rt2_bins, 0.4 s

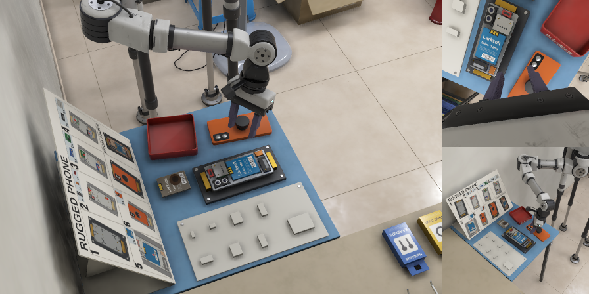R 677 -23 74, 19 -27 -94, -81 -59 0, 50. Camera 1444 -333 1126, -56 18 -81, 34 94 -2

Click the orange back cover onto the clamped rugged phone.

0 92 142 121 132 130 202 139
